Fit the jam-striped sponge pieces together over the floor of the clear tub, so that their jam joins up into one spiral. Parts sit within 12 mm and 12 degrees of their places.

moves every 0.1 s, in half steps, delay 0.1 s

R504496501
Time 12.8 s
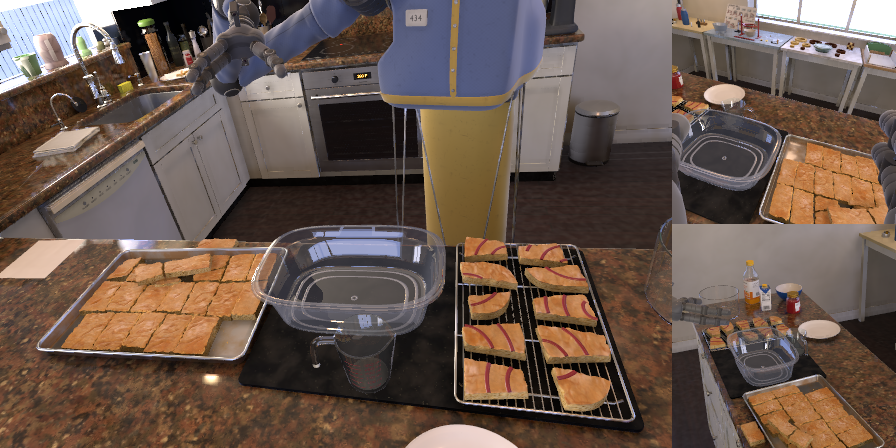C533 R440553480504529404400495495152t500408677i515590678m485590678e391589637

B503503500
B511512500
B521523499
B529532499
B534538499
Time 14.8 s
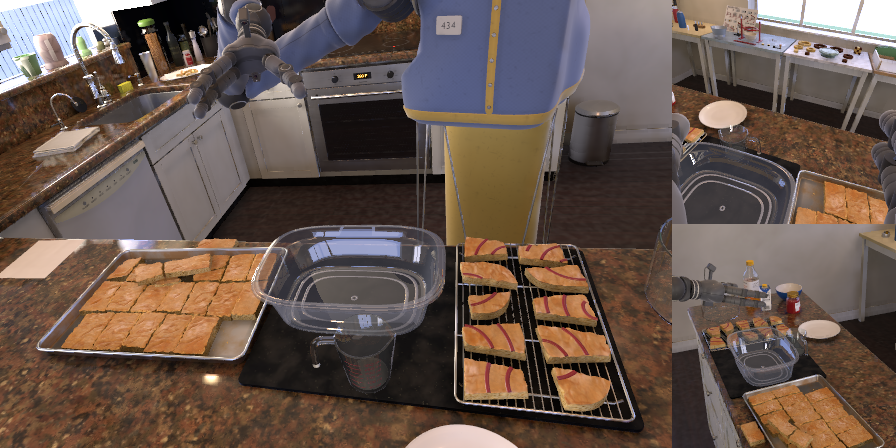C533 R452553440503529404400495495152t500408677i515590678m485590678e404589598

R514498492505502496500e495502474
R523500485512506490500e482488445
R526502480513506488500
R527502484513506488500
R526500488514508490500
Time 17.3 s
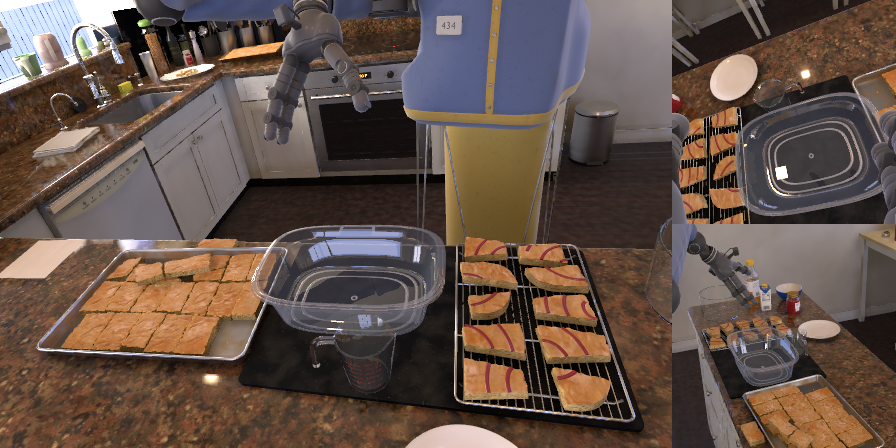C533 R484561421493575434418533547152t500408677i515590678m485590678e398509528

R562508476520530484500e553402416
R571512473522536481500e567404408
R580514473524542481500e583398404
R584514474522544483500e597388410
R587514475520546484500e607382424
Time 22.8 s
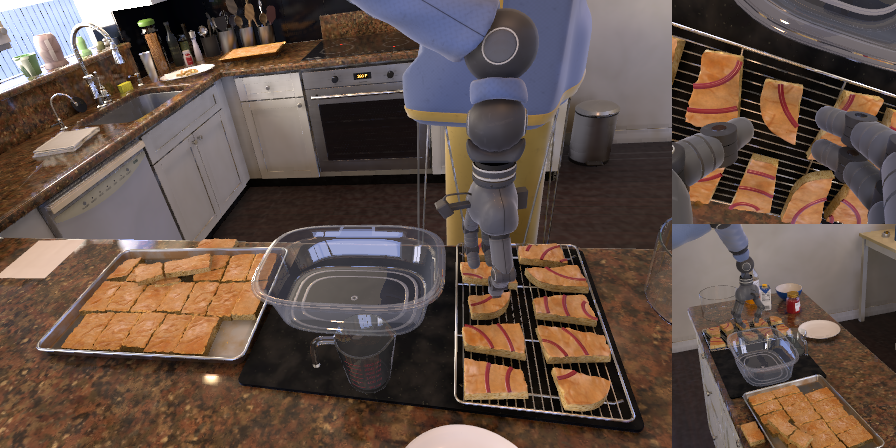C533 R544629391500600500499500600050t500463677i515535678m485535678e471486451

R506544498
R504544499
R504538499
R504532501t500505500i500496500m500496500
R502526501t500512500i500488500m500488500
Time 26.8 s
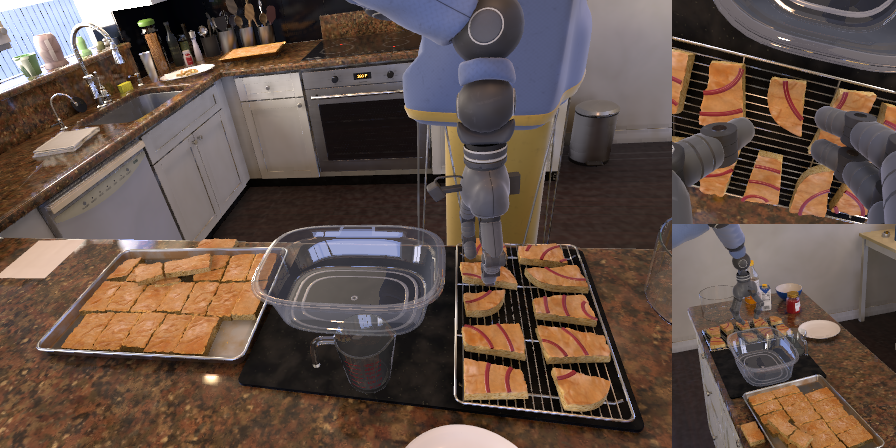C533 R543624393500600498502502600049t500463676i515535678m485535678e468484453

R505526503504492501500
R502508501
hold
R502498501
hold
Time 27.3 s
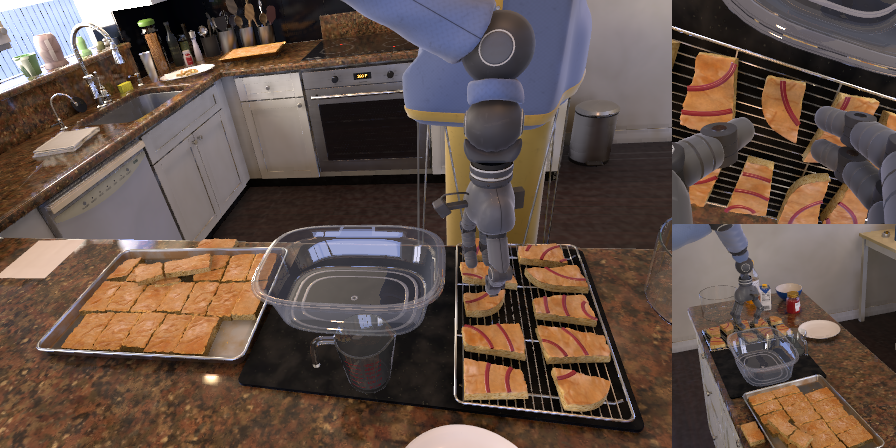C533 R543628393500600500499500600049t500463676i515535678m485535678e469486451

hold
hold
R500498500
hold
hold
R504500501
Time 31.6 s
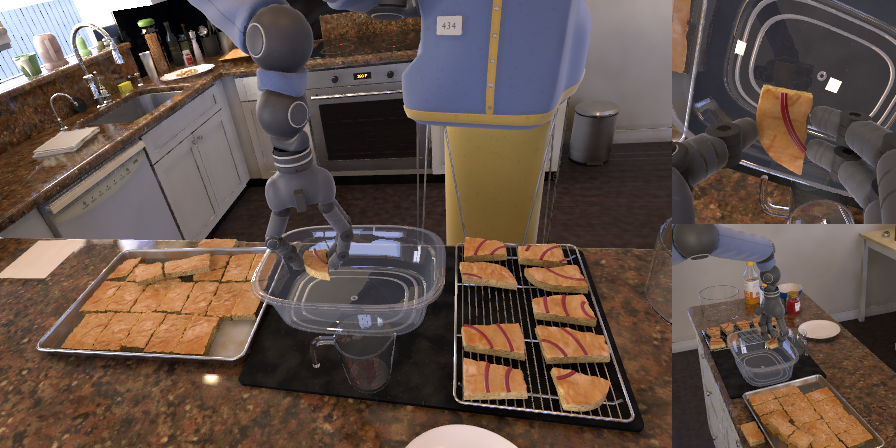C533 R468617403501600499600499504041t500467676i515531678m485531678e420491494

R488510503
R501502502501502502500
hold
hold
R502522501
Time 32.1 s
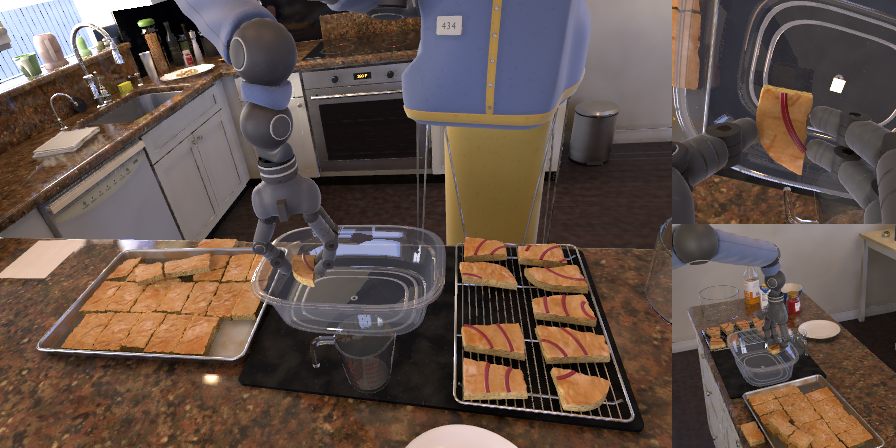C533 R465620403500600500600500499041t500467676i515531678m485531678e419492494

R505550503e495534489
R505568503500502500500e496542485
R506574500e497546482
R505572503e499546482
R505560503
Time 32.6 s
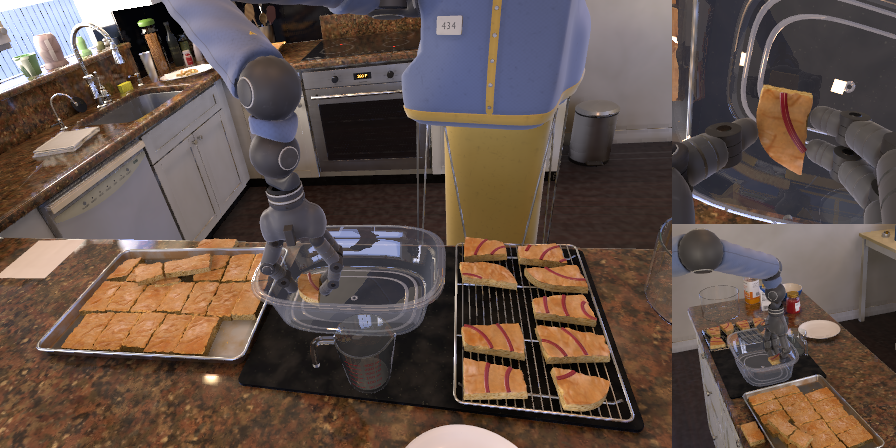C533 R466636404500600500600500498041t500467676i515531678m485531678e419503489

R504540501
R502526501t500501500
R502510501i500499500
R502500501499500504500t500499500i500501500m500501500
R508492500499500525500t500498500i500503500m500503500
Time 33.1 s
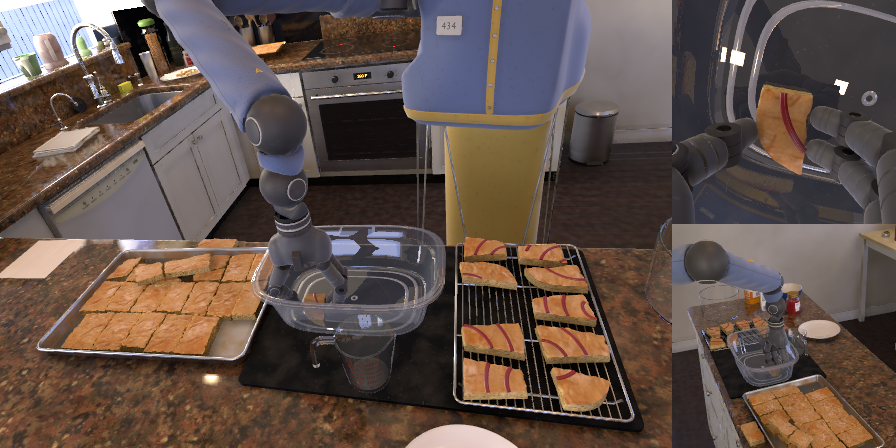C533 R466645404500600500600500498041t500467676i515531678m485531678e419507487

R513484501501500546500t500496500i500504500m500504500
R515480500503500555500t500497500e602460398
R510480499501502556500i500502500m500502500e615468394
R499484504501502556500
R485488506502500551500m500501500
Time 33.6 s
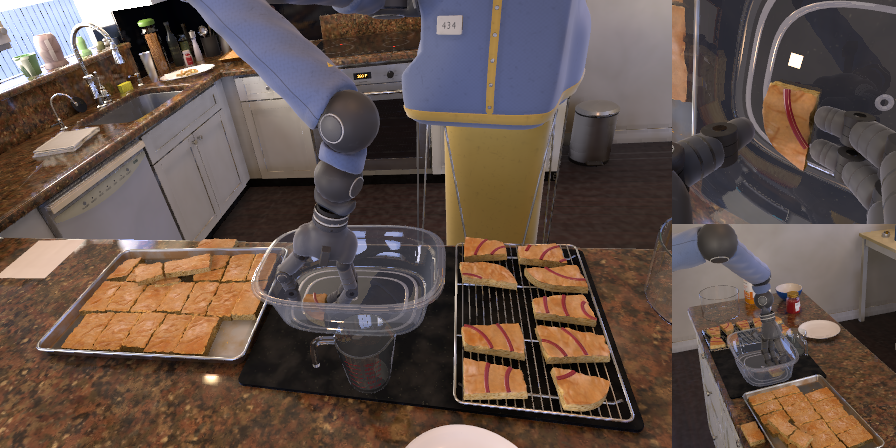C533 R466642404459591501591541498049t500463676i515535678m485534678e444498463

R475490507501500533500e576488447
R471494506500500515500e542472480
R476494505e514478498
R487496504e501496502
hold
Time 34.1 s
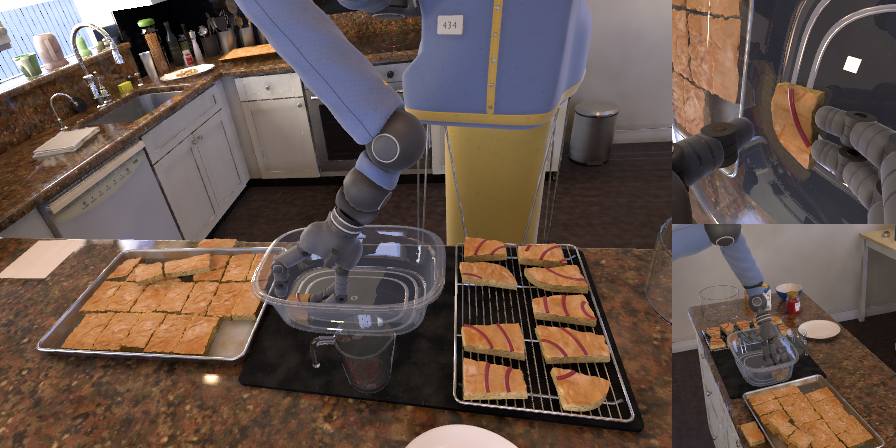C533 R459640405442581501581558498050t500463676i515535678m485535678e455494457

hold
hold
hold
hold
hold
hold
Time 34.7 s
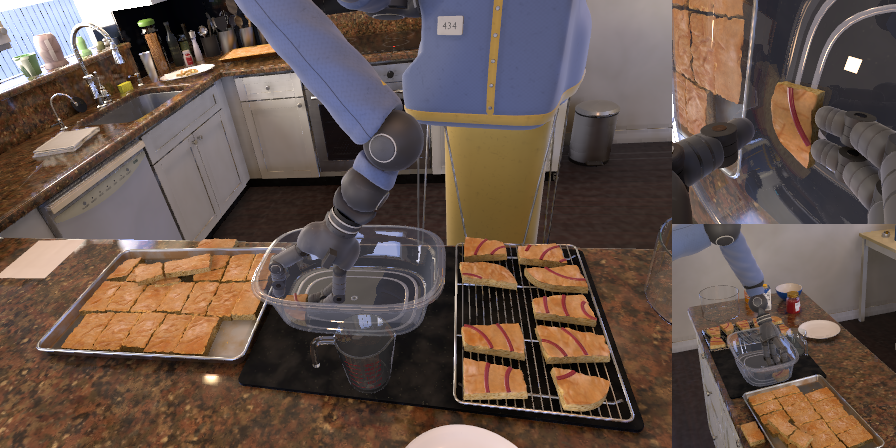C533 R458640405441581501581559498050t500463676i515535678m485535678e455494457

R502496501
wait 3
R504486501
R508472500501500498500
R512454499501500489500
R516438498499500482500t500496500i500504500m500505500
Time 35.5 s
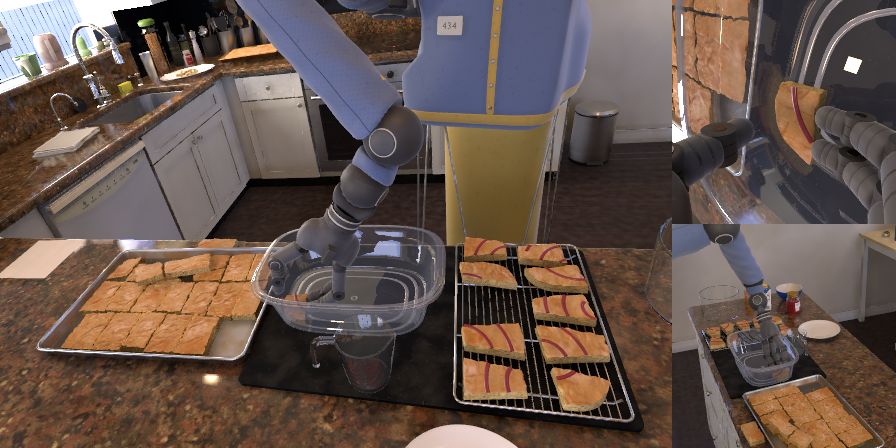C533 R459636405443582501582557499050t500463676i515535678m485535678e453490460

R526426490502494485500t500495500i500505500e483450536
R544422479504488491500e525436514
R574432460501482487500e529446506
R597448445498474480500e507470510
R597468445492468471500e472492527
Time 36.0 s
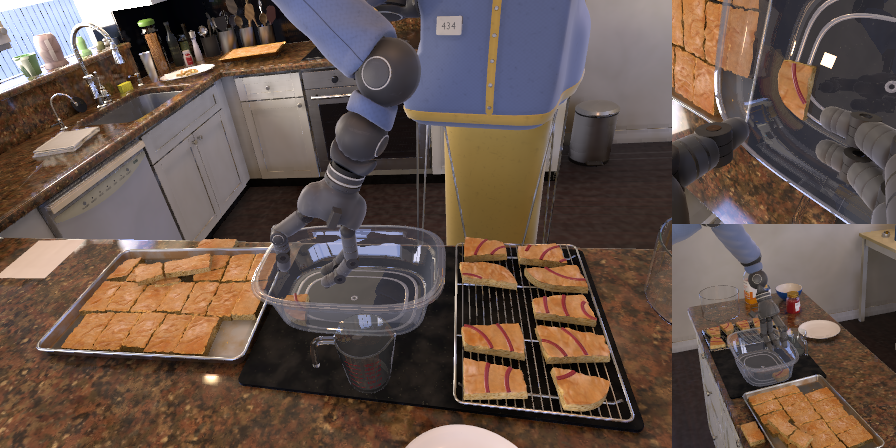C533 R473618398455589496589545509059t500459676i515540678m485540678e455475466

R590478449486466465500e445506541
R588484452481464462500e432520545
R590490451479464464500e439532534
R599494445485462475500e473532506
R610496440490460486500e510526476
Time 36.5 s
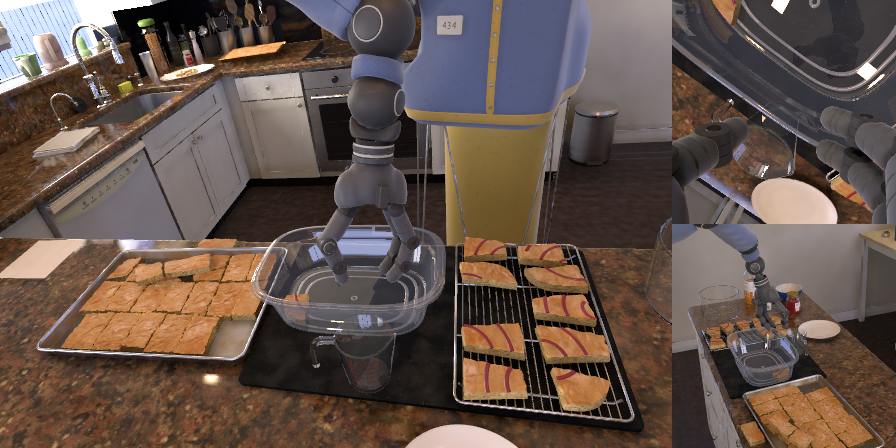C533 R498614383489596474591520535059t500459676i515540678m485540678e444478473

R617498435493460496500e543518452
R615500436497460503500e564514440
R612504439502462506500e581512435
R612508439510464505500e592524430
R608512436520464505500e591568418
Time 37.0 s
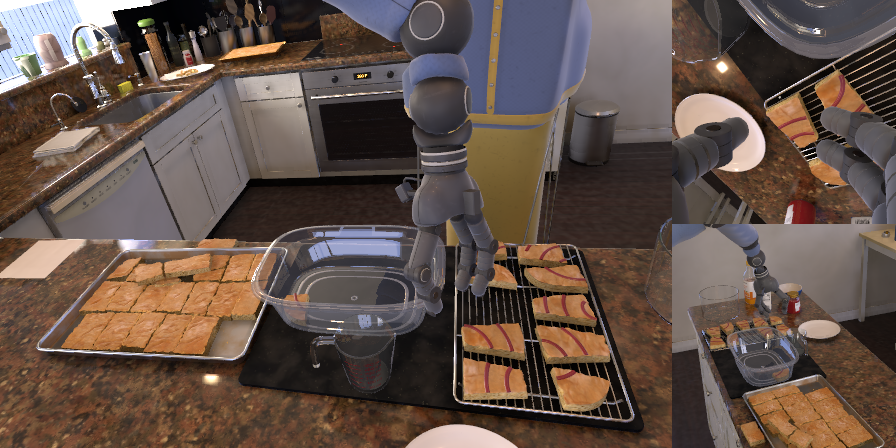C533 R530615365499596472572520566059t500459676i515540678m485540678e465481456

R608518434528466504500e594608408
R596530443528472502500e598620414
R584536453522476504500e609598429
R572544463516480504500e613572445
R561554472511482503500e601554461
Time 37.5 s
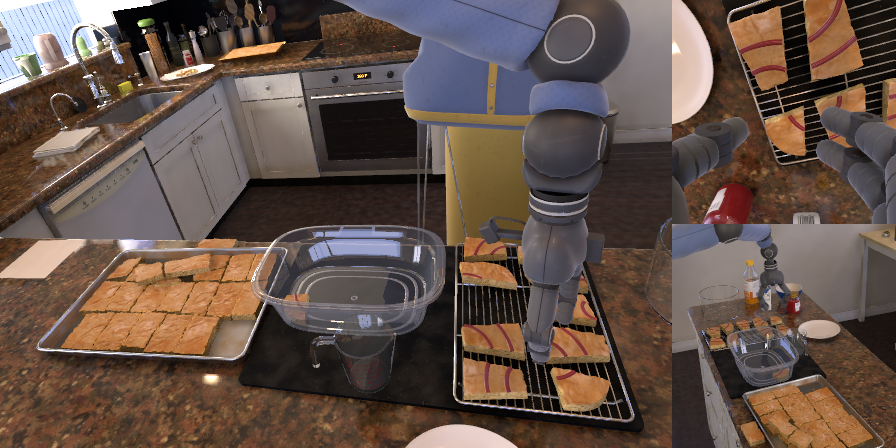C533 R556622350501600496549503587059t500459676i515540678m485540678e493506436

R541560482505486503500
R516550491501492502500
R502534499498496501500
R496514501
hold
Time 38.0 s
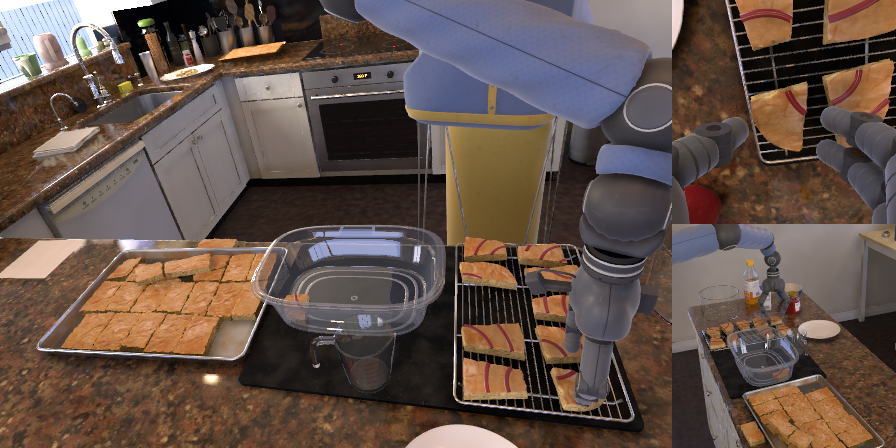C533 R563636346500600501541499591059t500459676i515540678m485540678e503514432

hold
hold
hold
R499498502
hold
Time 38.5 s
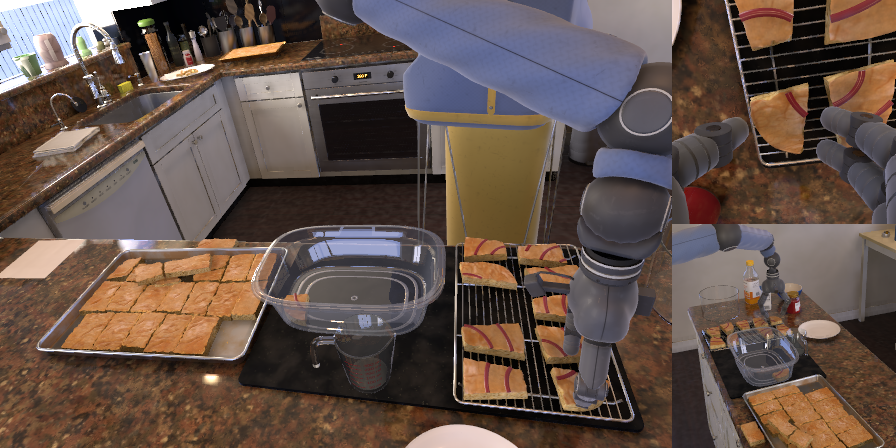C533 R563636346500600500541500591059t500459676i515540678m485540678e503514432

hold
R501496502
hold
hold
R499510496i500499500
R500522492
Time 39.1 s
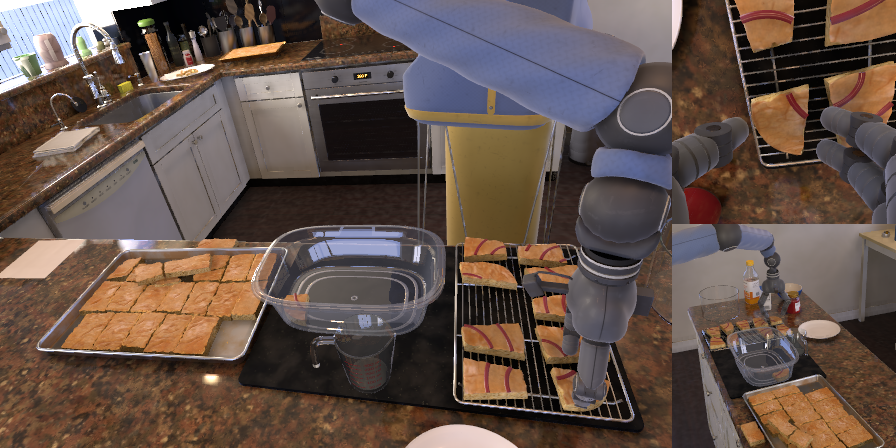C533 R562636346500600500541500591059t500459676i515540678m485540678e503515432

R501524496
R502516499
R502508501
R501504504
R500502500
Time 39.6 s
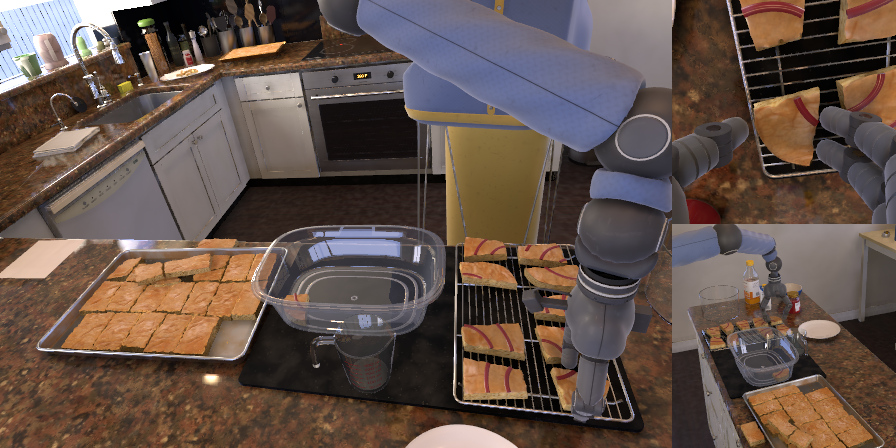C533 R562641344500600500541500591059t500459676i515539678m485540678e504518431

R496498495
R496498495
R499498498
R503500503
R502502508t500504500i500495500m500496500
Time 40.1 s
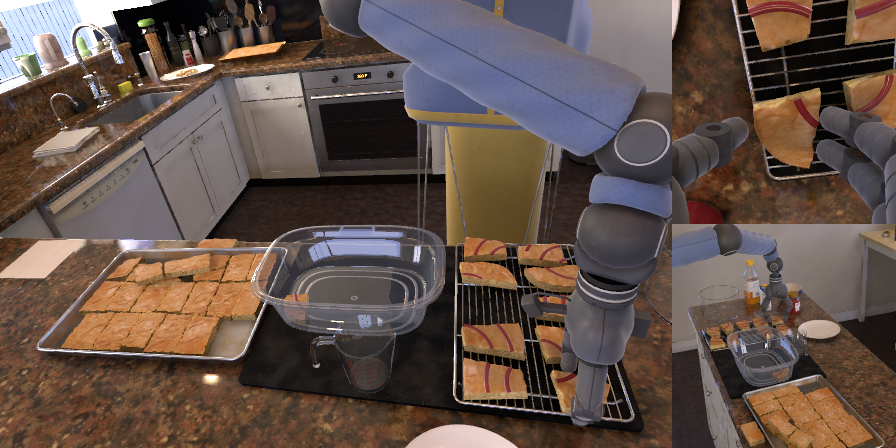C533 R562642343500600500541500591059t500459676i515539678m485540678e505519431

R502506506t500512500i500489500m500488500
R501506504t500508500i500494499m500493500
Rt500501500i500499499m500499500
Rm500501499
hold
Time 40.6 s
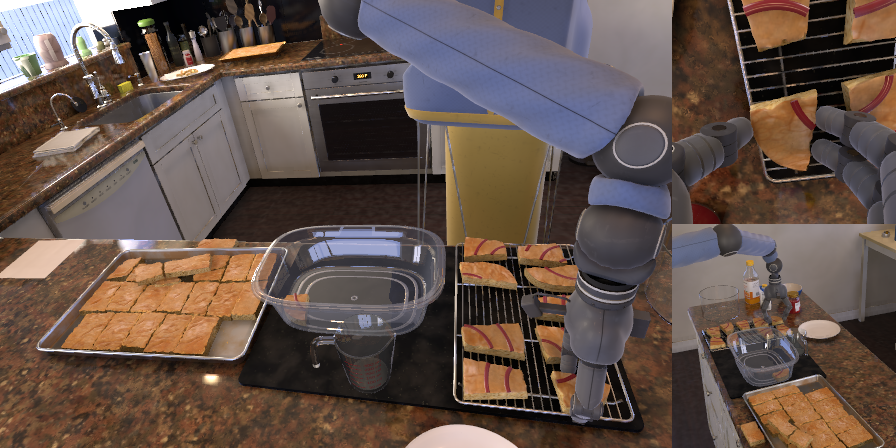C533 R562643344500600500541500591051t500462677i515535678m485536678e505519431

Rt500503499i500497500m500498500
hold
hold
hold
R501476502i500498500
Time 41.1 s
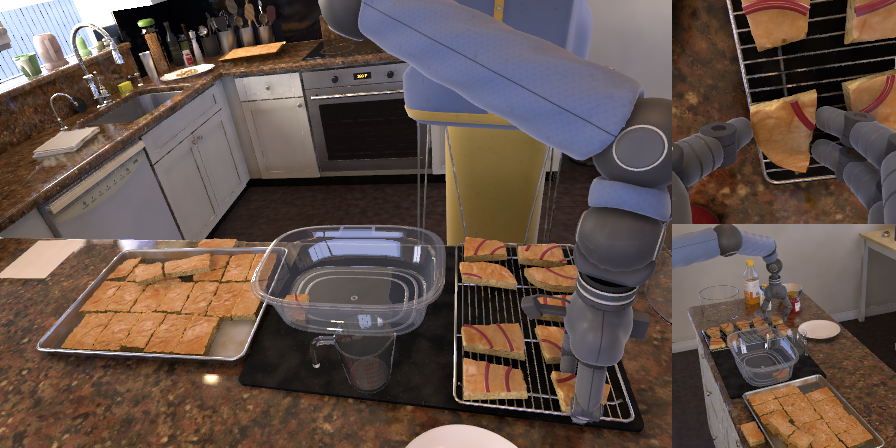C533 R562643344500600500541500591050t500463676i515534678m485536678e505520431

R499450504500498500500
R493428512498486501500
R486416523492474500500
R468418540484468501500
R454430559479462500500e386422553
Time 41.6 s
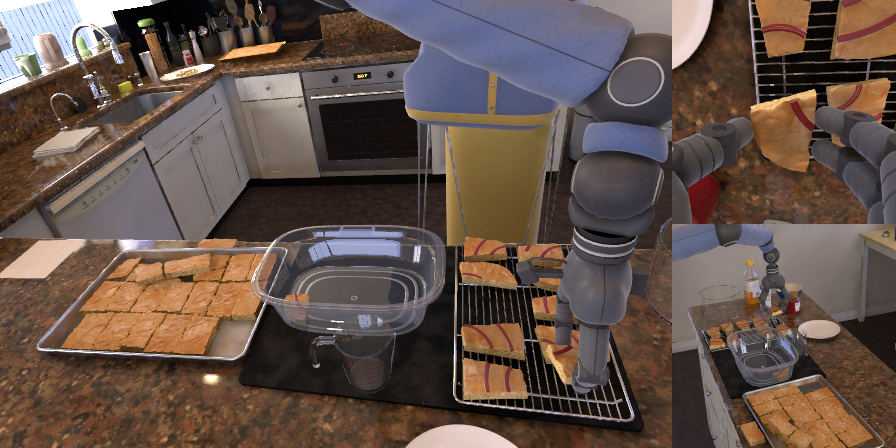C533 R558625349500600493525507597050t500463676i515534678m485535678e493504436

R445446570473458501500
R442460575471456506500
R442472579476454509500
R441480579483452513500
R440488580492450515500e432458559
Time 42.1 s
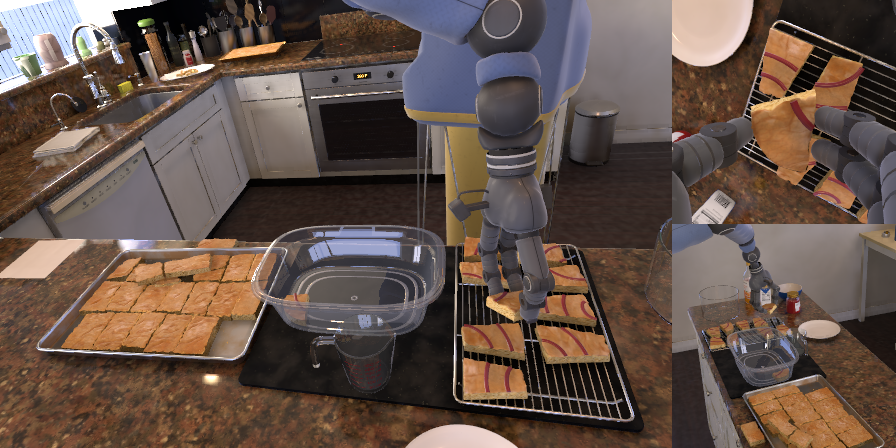C533 R542615369501595469481530593049t500463676i515534678m485535678e463486455

R438494580501450518500
R438496580507450519500
R438498580511450518500
R438500576519452515500e467470543
R440500573527454513500e478472533
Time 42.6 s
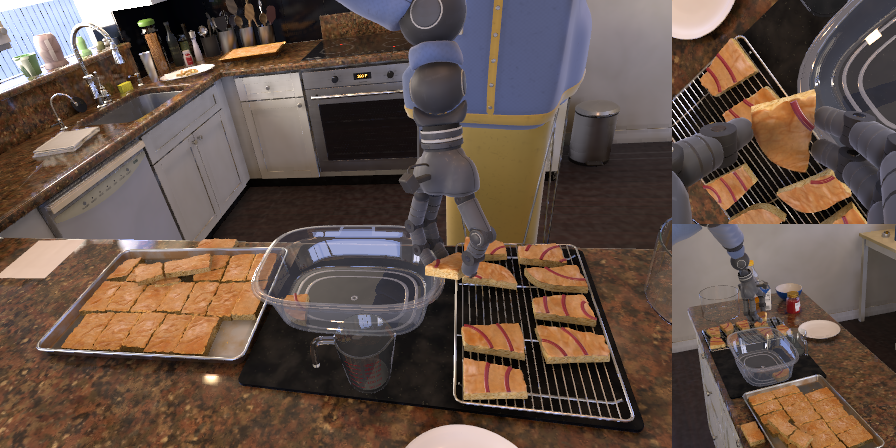C533 R524614391500597476435518574049t500463676i515534678m485535678e450475470

R440502573531456508500e480480531
R440504573531458506500
R443508570524462504500
R448510565517470501500
R462514548511478501500
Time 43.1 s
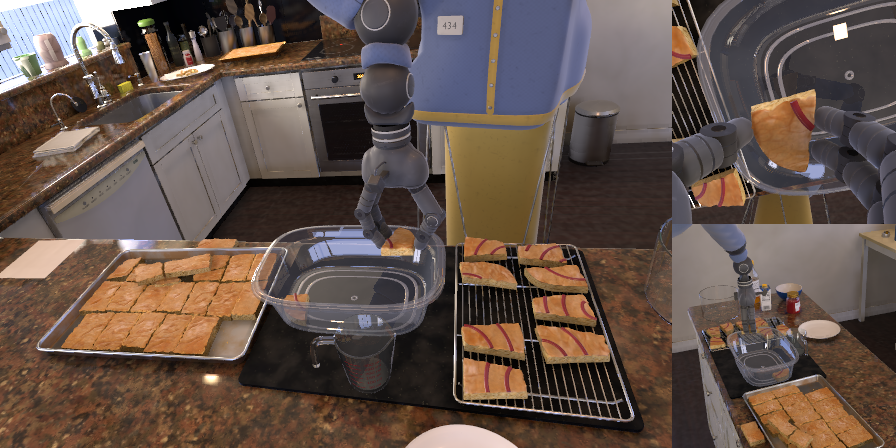C533 R507617412500600498411501546049t500463676i515534678m485535678e442471480

R478516531506486500500
R492512515
R499504502501498502500
R502498499
hold
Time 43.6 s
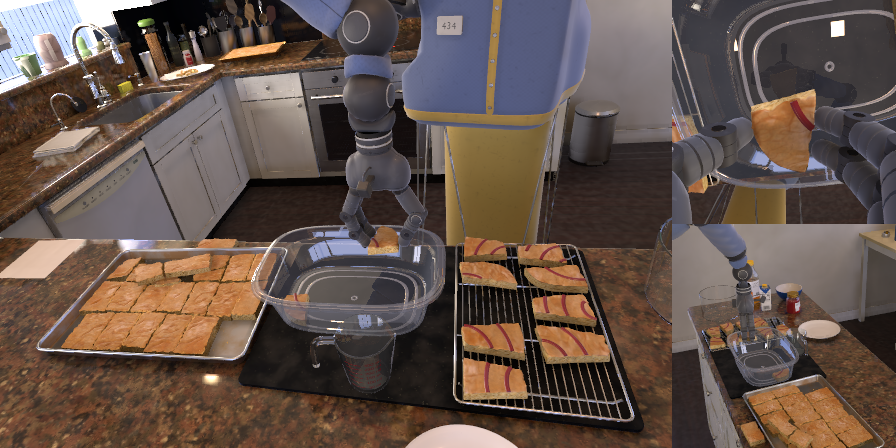C533 R503619416500600500408500540049t500463676i515534678m485535678e440472481

hold
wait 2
R504498501
R506498500
hold
hold
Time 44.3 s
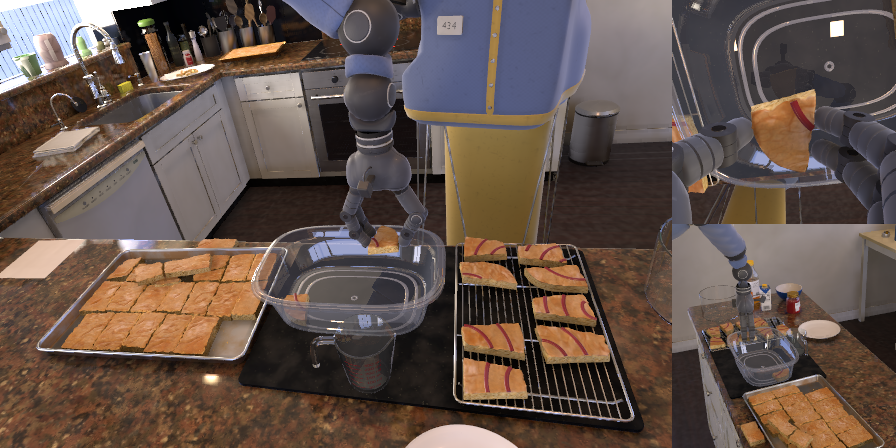C533 R504619416500600500408500540049t500463676i515534678m485535678e440472481

hold
R502522501e497516490
R502550501e496532480
R502572501499498498500e494552473
R504578501
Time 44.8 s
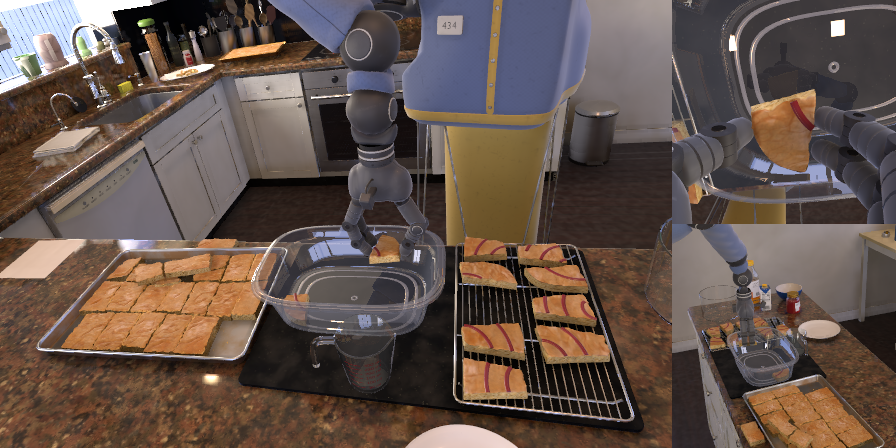C533 R504629416500600500408500540049t500463676i515534678m485535678e440478477

R504574501
R502562501e488568479
R502542501e477562492
R502524501i500499500e480548497
R503512503t500501500e489528499
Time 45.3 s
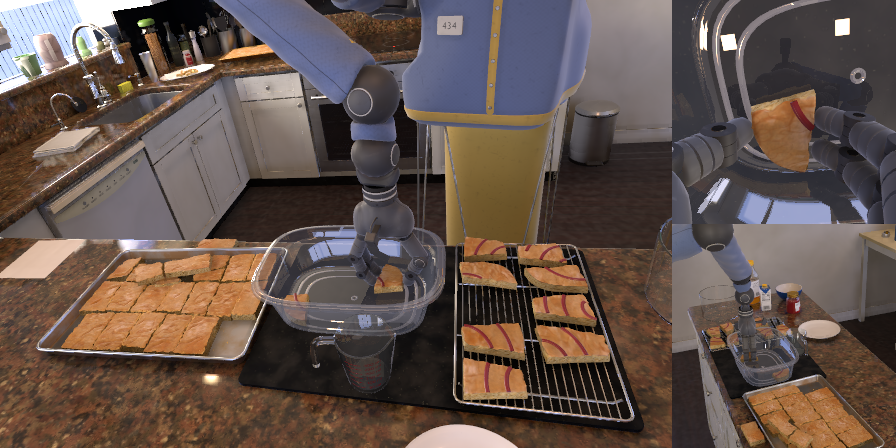C533 R504645416501600500408501539049t500463676i515534678m485535678e436493472

R502502501499500498500t500499500i500501500m500501500e491510505
R501492502493500483500t500498500i500502500m500503500e460502541
R497486503485500469500t500496500i500504500m500504500e418516584
R491484507483500461500t500497500
R494484508482500457500t500499500i500503500
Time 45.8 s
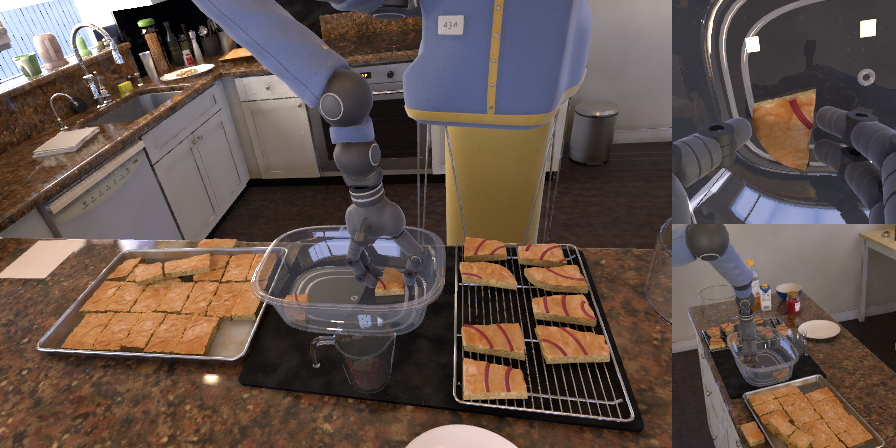C533 R503643416520598492410521538056t500460676i515537678m485538678e422497487

R497482505481500456500i500502500
R507484504480500454500t500499500
R516488506481500455500
R524490504487500470500
R531494499494500487500e488524516
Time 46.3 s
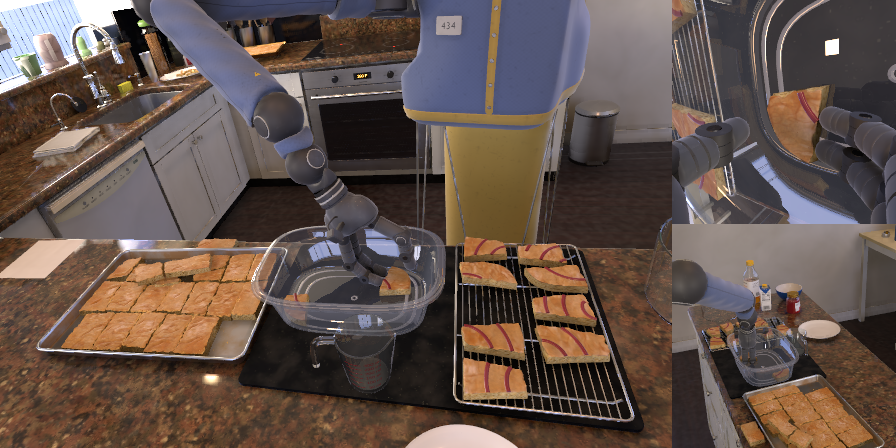C533 R506640417553582478425557532058t500459676i515539678m485539678e403515512

R529498498e502508493
R519498501
hold
hold
hold
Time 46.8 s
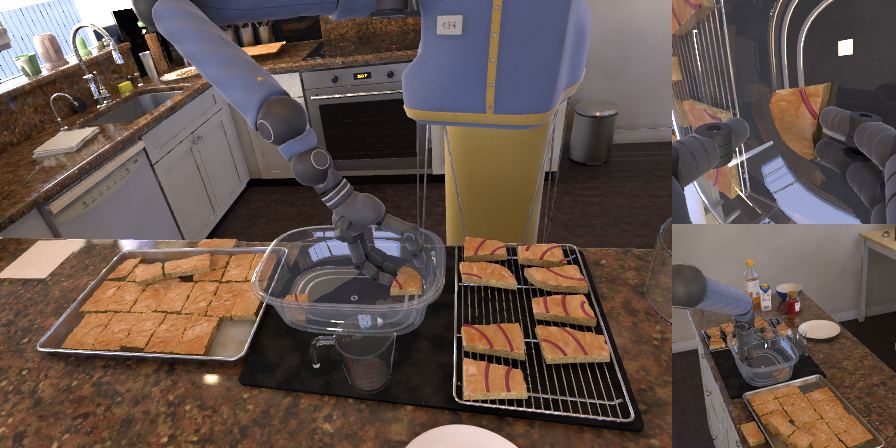C533 R510640417554581477426559532058t500459676i515539678m485539678e404515511

hold
R504498499
hold
R504498499
R504498499
